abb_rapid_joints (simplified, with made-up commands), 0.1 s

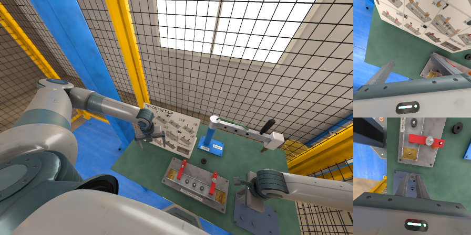R joints 70 48 -113 138 52 -77 8, 345 -212 982, 0 0 -100, 100 -1 0, 25. L joints 77 62 -111 131 64 -71 106, 407 307 1013, 0 0 -100, 52 -85 0, 128. Torso joints 939. Base. Camera 129 31 1668, 63 26 -73, 39 -92 0
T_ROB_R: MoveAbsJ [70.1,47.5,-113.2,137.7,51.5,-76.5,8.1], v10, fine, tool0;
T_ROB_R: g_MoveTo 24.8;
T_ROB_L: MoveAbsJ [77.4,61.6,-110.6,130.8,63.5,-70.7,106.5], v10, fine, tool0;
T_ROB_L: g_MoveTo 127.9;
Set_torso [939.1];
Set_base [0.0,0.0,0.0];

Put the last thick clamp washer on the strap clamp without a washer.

T_ROB_R: MoveAbsJ [70.4,35.3,-109.9,135.2,55.7,-80.7,15.9], v500, fine, tool0;
T_ROB_R: g_MoveTo 0.2;
T_ROB_L: MoveAbsJ [77.4,61.7,-110.6,130.8,63.5,-70.7,106.5], v10, fine, tool0;
Set_base [-0.1,0.0,0.0];
